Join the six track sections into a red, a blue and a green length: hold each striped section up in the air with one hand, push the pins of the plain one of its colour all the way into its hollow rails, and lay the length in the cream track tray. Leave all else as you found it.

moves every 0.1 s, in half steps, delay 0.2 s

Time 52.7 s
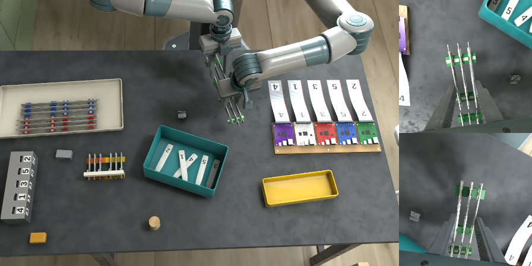C564 R535810457506598483595500532038e448731476 L545810429494599516405500468038e627740451

hold
R499498498
R500498496501500502500
hold
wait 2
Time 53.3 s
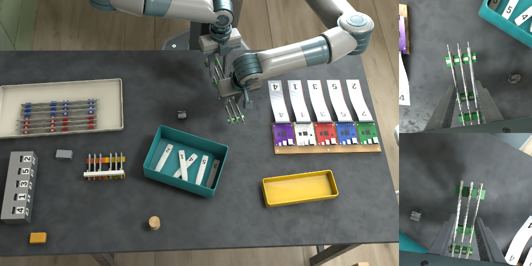C564 R535810457505599484595500532038e449731476 L545810429494599516405500468038e627740451

hold
R501496502
hold
hold
hold
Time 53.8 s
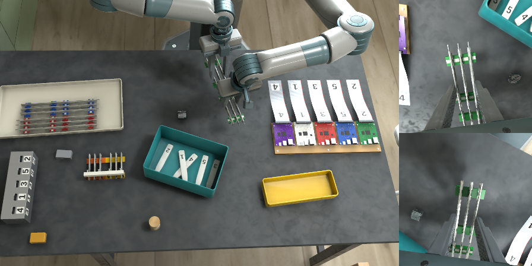C564 R536810456505599484595501532038e449731475 L545810429494598516405500468038e627740451

hold
R499498503498500501500
R500498500
R502498499
R501498495
R502498492
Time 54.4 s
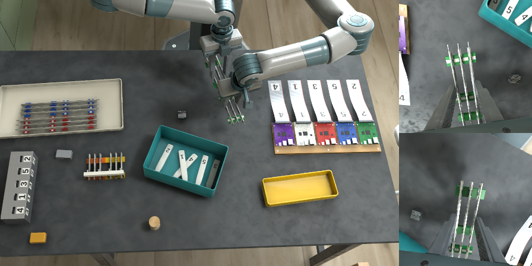C564 R536810456504599483595501532038e450731475 L545810429494598516405500468038e627740451

R501498490 L497498502502500499500
R505496488497500499500 L498498504
R505498485 L496498505503500501500
R507498480495500499500 L497498506
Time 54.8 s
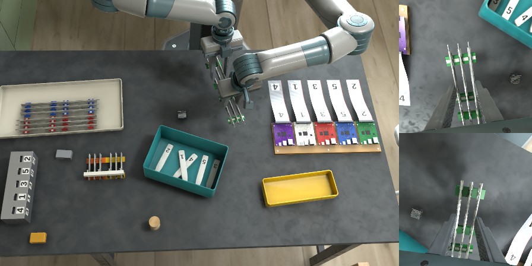C564 R536810455504599484595501532038e450732475 L545810429494599516405500468038e627740451

R507498480 L497498506505498501500
R508496477495500499500 L496498509
R508496477
R507498480
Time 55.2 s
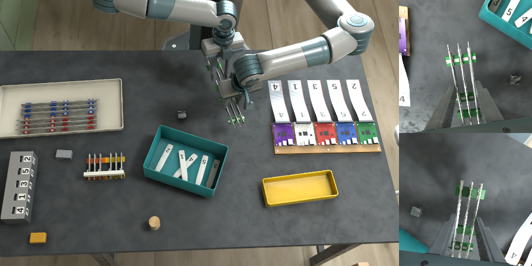C564 R537810453504599483595501531038e451732475 L545810428494598516405499468038e627740451

hold
R501496497 L493498516503502501500
R495496507497500499500
R493496516500500500500 L493498516500500500500
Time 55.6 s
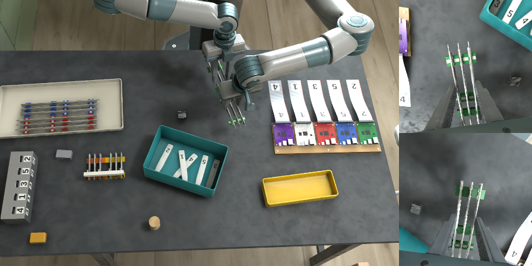C564 R538810451504599484595501532038e452732474 L546810428494599516405500468038e627740451

R492498518
R495498515 L497498506499500498500
hold
R499498505
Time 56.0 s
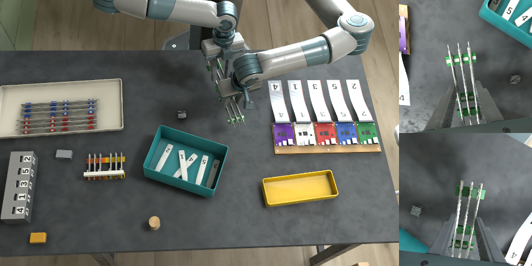C564 R537810453504599484595501532038e451732475 L545810429494598516405500468038e627740451

R500498500 L500498500500500500500
hold
hold
hold
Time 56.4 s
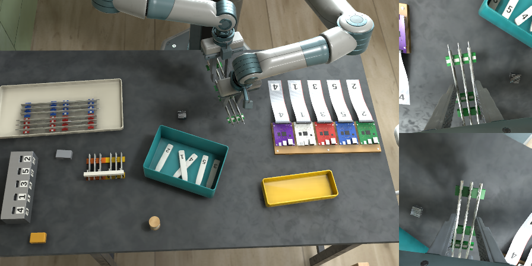C564 R537810453504599484595501531038e451732475 L545810429494598516405500468038e627740451

L499498503500500500512
hold
hold
hold
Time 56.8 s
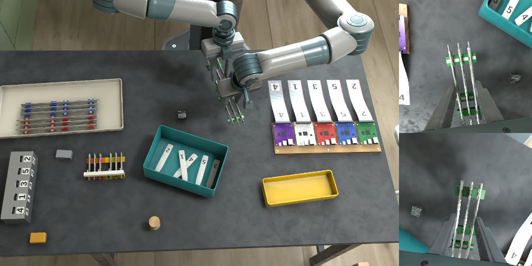C564 R537810453504599484595501532038e451732475 L545810429494598516405500468050e627740451

L498496501
L498486501
L498474504
L498466504
R497496502 L498462504499500498540e493478504
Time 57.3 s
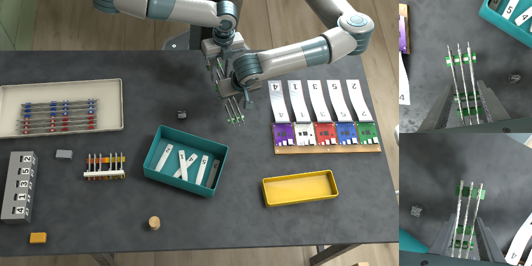C564 R537810453504599484595501532038e451732475 L545809429494598517405500468050e627739451

R481498506497508499500 L498460501499500498540e491474505
R459498509499516498500 L498460501500500500540
R425498517500528500500 L498462504500500500540
R391496523500538500500e411488534 L498464504
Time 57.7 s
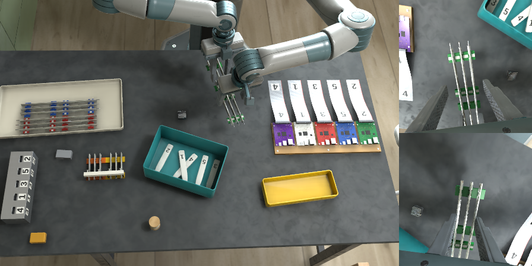C564 R535810453504599483595501530038e449732475 L545803429494599516405500468090e626735452

R365498529500548500500e393486547 L498474504
R350498532500554500500e381488558
R342498534500558500500e375498567
R341498535501558502500e377498575
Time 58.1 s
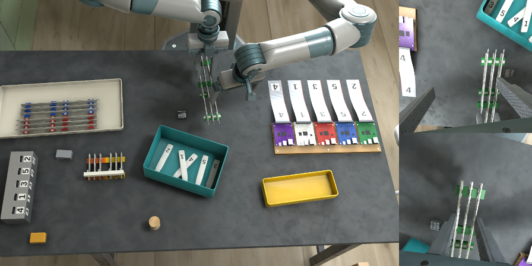C564 R518810457501598482600501507038e432729483 L545798429494598516405500468128e626733453

R340498534503558501500e379504583
R339498529503558501500e385506589
R340498518501560502500
R338498507501560502500
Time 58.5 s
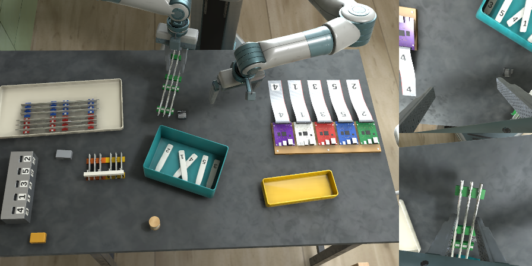C564 R491810462495599484597500474038e411730496 L544798429494598516405500468128e626733453

R339498493500560500500 L501498502
R340498481500558500500e419526588
R342498473498558501500e434522579
R344498469499558503500
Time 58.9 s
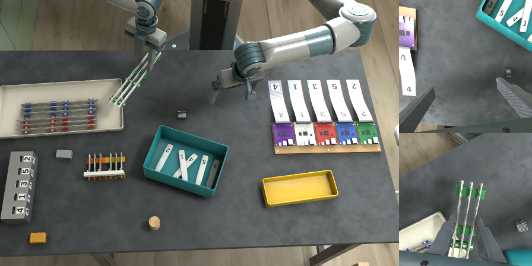C564 R464810463491599487582500443038e394734512 L544798429494598516405500468128e626733453

R345498466499560503500
R344498465499560503500
R344502465499558503500e471522542
R347512465499558503500e478520531
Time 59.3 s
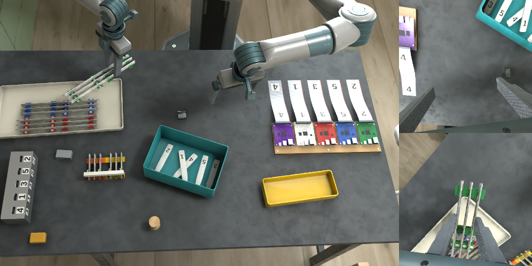C564 R438810457487599491558501418038e385738524 L544798429494598516405500468128e626733453

R368536470498556501500
R395558477498552501500
R434568485499542503500
R468560493499530503500
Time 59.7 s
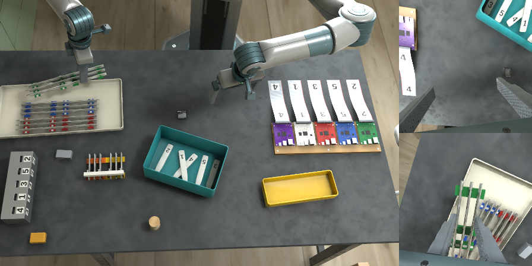C564 R413814452485599497528501404038e382742529 L544798429494599516405500468128e626733453

R489538497
R500518500
hold
hold
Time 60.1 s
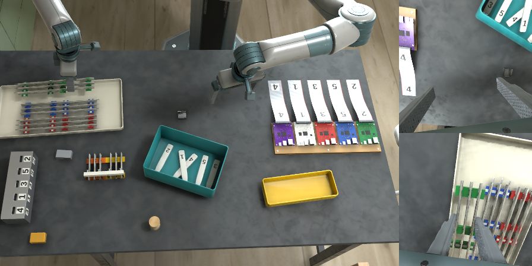C564 R407823450484599499511501401038e381746527 L544798429494598516405500468128e626733453

hold
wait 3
R505496501 L505498501
hold
hold
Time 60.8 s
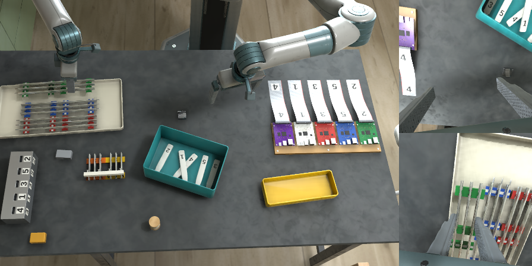C564 R407824450484599499511501401038e381746527 L544798429494598516405500468128e626733453

R503496501
hold
hold
R503512501498500501500
R503528501497500499500
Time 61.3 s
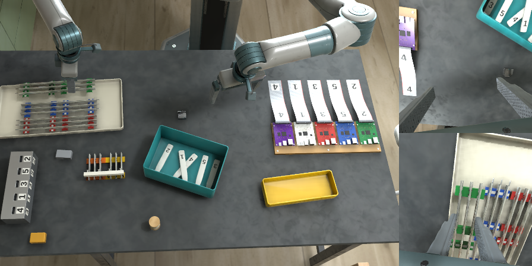C564 R407824450484599499511501401038e381746527 L545798429494598516405500468128e627733453

R501540502
R501540502
R501532502
R501520502498500501500
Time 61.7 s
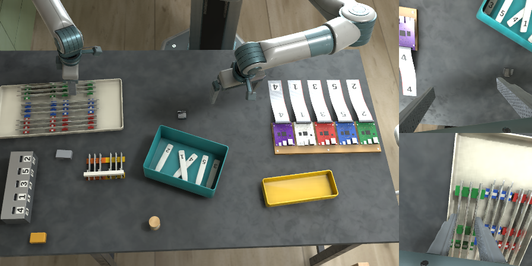C564 R407830450484599498511500401038e381749527 L545798429494598516405500468128e627733453

hold
hold
hold
hold
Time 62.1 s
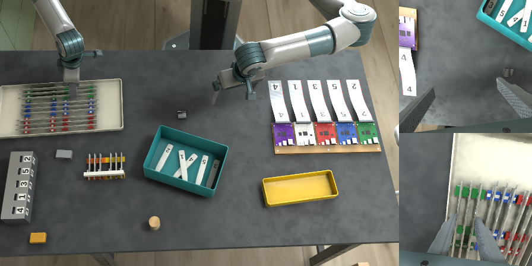C564 R407832450484599497511499401038e381750527 L545798429494598516405500468128e627733453

R503498501500500500512
hold
hold
hold
R501488502e504490495
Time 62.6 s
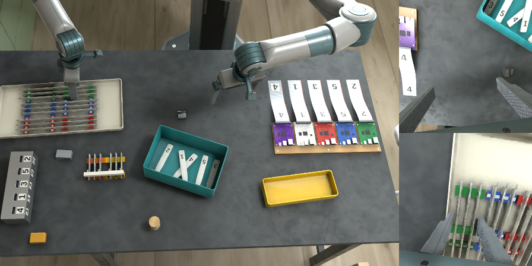C564 R407833450484599497511499401050e381750527 L545798429494598516405500468128e627733453

R501468502
R501434502
R502398503
R502370503500500500540
R503356501500500500540e512440505
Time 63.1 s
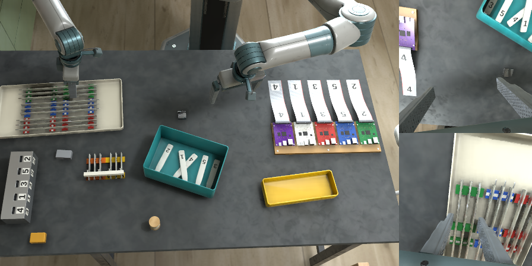C564 R407826450484599497511499401050e381746528 L545798429494598516405500468128e627733453

R503366501500500500540 L503500501
R503392501500500500538
R502428503
hold
